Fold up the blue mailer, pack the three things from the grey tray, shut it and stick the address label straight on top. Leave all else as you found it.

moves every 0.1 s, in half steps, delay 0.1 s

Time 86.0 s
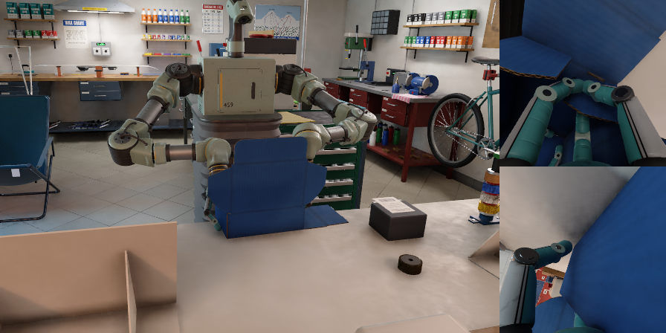C517 R485625515518578441597494522032t500476647i519511646m478512647e404576550 L535622534488599503596512473000t500506645i506499646m492495646e593561581

Ri505503501
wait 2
R500510502493500498500i505503502
R502512501491500498500
R502514501491500498500i506503502
hold
R503514503493502498500
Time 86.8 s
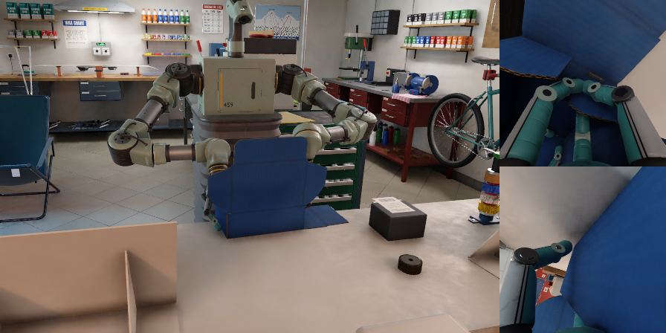C517 R485624515519577439597493522032t500476647i520512646m478512647e404577550 L535622534489599503596512473000t500506645i506499646m492495646e593561581

hold
Ri507503503
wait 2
R501518504491502498500
R501520504487502497500i508504503
R501522504
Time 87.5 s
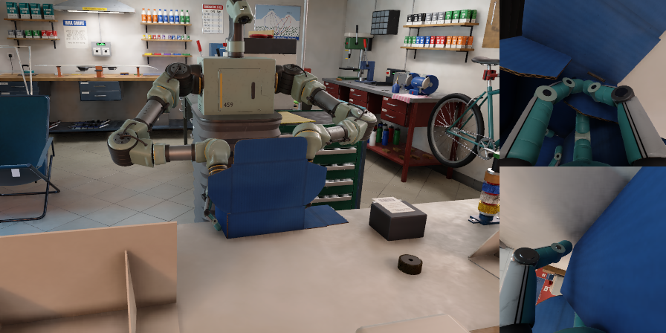C517 R485624515520577439597493522032t500476647i520512646m478512647e404577550 L535622534489599503596512473000t500506645i506499646m492495646e593561581

hold
Ri509503503
hold
hold
R503516503499504502500t500506500i500498502m505498500
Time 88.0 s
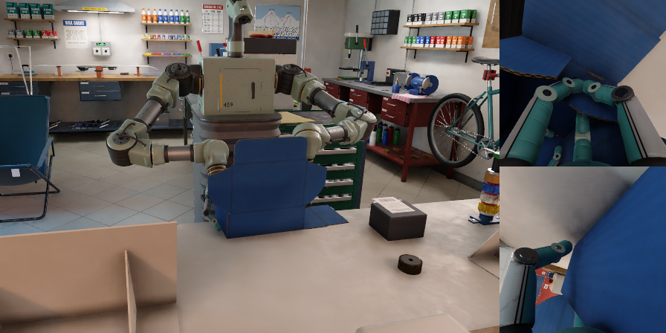C517 R485624515521576438597492523032t500476647i519513646m478512647e403577551 L535622534489599503596512473000t500506645i506499646m492495646e593561581

R501512506506506507500i498497501
R501508506513506509500t500506500i498497501m505498500
R501500506517506510500t500506500i498496501m505497500
R501494506521506511500t500505500i499496501m505497500
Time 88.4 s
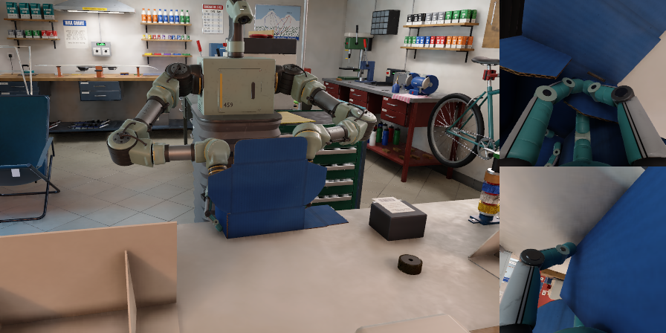C517 R485626516518580443597494522021t500482647i513511646m483510647e404576550 L535622534488599503596512473000t500506645i506498646m492495646e593561581

R501488506524506513500t500506500i498496501m505497500
R499486506524504513500t500500499i497496500m505496499
R499484506525502510500i496497500m506496499
R499486504519500503500i495497500m506496499
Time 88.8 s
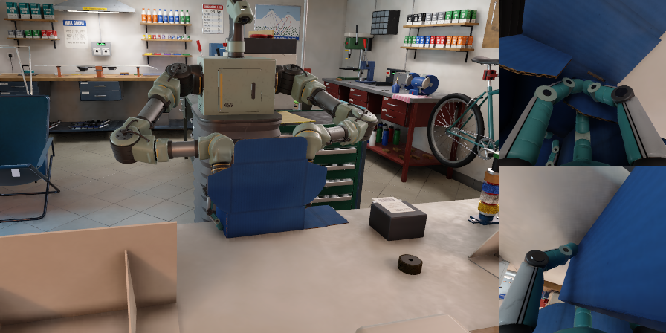C517 R484625517512587453598497519014t500484647i511507647m487508647e407573547 L535622534488599503596512473000t500506645i506498646m492495646e593561581

R497490503514498497500i500499499m505496499
R496494501508496492500i501500499m505495499
R494496501505494488500m506495499
R494498501505492486500i498498499m502497498
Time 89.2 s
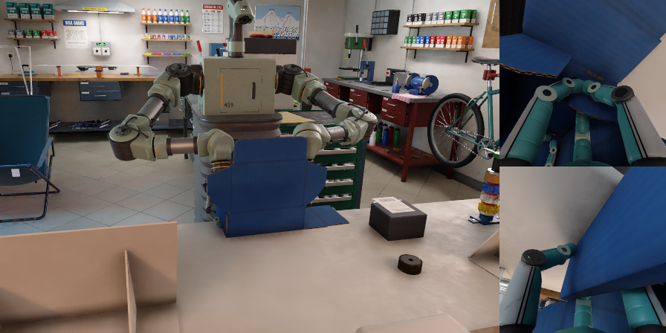C517 R484624517513591460598495520011t500483647i510507647m491507648e407571545 L535622534488599503596512473000t500506645i506498646m492495646e593561581

R494498499504492484500t500510496i487492493m512491491
R494498499504494484500t500518491i477486485m522485482
R494498499503494487500t500523486i473484478m527482476
R496498499501496489500i476484480m525482478
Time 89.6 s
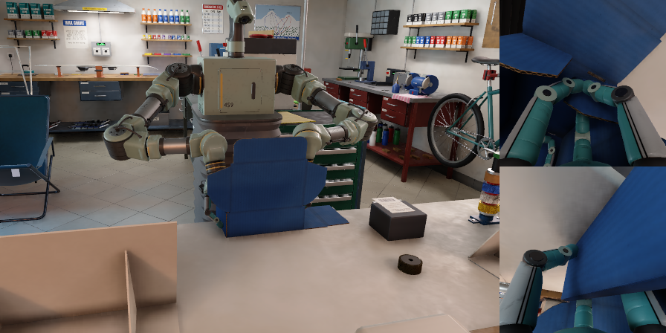C517 R484624517522590463596487524004t500486646i506506645m495506646e402571547 L535622534489599503596512473000t500506645i506498646m492495646e593561581

Rt500521488i476483480
R498496500
hold
hold
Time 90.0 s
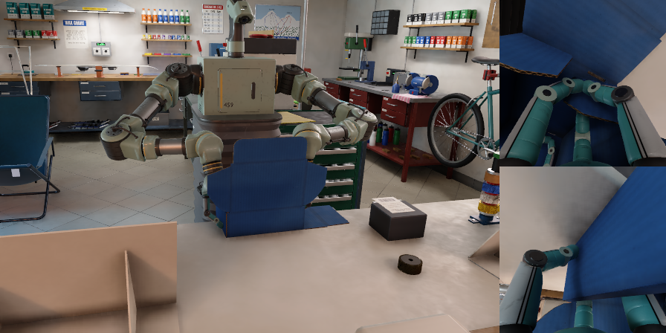C517 R484624517525590464595483525004t500487645i506506645m496507646e400572549 L535622534488599503596512473000t500506645i506498646m492495646e593561581

R500498500493504506500t500516491i481485485m519484484
R500498500486506512500t500513493i485487488m515486488
R502500500479510515500t500511495i487489491m512487491
R501500498475510514500t500509496i490490493m510488493
R503502495471508507500t500508496i491491494m508489493
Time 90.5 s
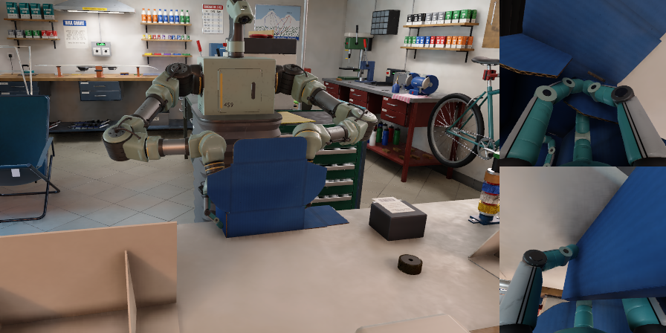C517 R484624517521589459597488523004t500486646i506506645m495506646e402572548 L535622534488599503596512473000t500506645i506498646m492495646e593561581

R501506496469506501500t500508496i492492495m507490494
Ri493493496m506491495
R498504499485502498500t500508497i494493496m505491496
Rt500507497i495493496
